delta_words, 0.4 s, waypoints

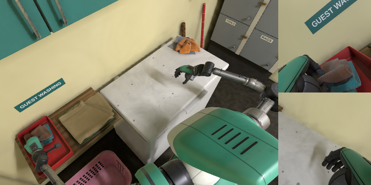R 228 905 712, -18 98 2, -61 -12 78, 49, tips 14 15 124, 21 79 125, 4 79 125, -13 80 122, -28 82 110. L -640 1014 360, -35 84 42, 59 55 -60, 0, tips 16 -37 122, 16 -59 124, 7 -45 63, -10 -43 56, -22 -42 51. Base. Camera 1906, -3 83 56, 100 4 0

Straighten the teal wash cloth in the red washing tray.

R right 0 open 1t500501500i500500500m500500500r500500500l500499500 L right 4 near 5 tipaway 0t505464480i508538477m500500500r500500500l500500500 B500500500
